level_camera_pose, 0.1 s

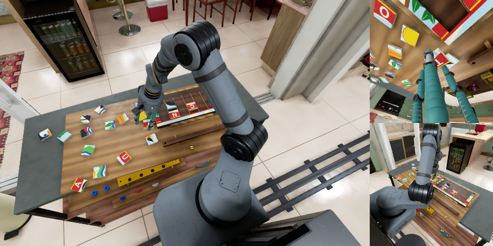R -191 680 471, -32 95 -5, 93 32 18, 58. Base. Camera 767, 0 82 57, 100 0 0
R452670368468595495593532518058 B500500500

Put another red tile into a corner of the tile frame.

R466670375468595495593532520049
